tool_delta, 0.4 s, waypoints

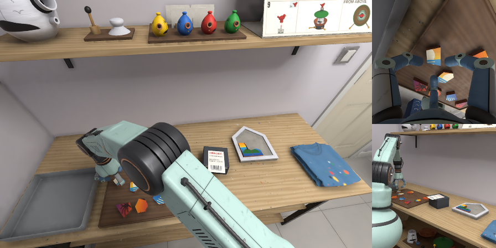R -310 666 325, 1 100 -1, 95 0 32, 46, tips 0 -31 132, 26 16 132, -27 15 132. Base. Head -8 45. Camera 717, 0 71 71, 100 0 0

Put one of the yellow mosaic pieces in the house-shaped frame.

R501500540500500500499t500500500i500500500m500500500
